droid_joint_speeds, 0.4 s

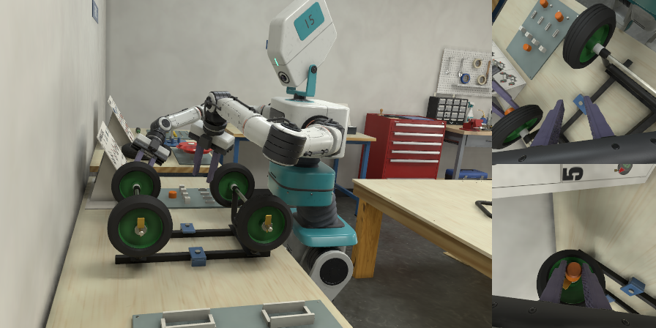R joints 91 35 -101 81 124 -34 -81, 607 -12 134, 29 73 -62, -86 -9 -51, 31. L joints 94 55 -78 122 103 -78 -55, 393 114 196, 10 -39 -91, -81 50 -30, 41. Torso joints 353. Base. Camera 506 1423 533, -18 -96 -22, -98 17 8

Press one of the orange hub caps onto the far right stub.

[0.01, -0.06, -0.02, -0.01, -0.02, 0.03, 0.06, 0.99, 0.00, 0.01, 0.00, 0.00, 0.00, 0.00, -0.01, 0.68, -0.001, 0.000, -0.001, -0.002]
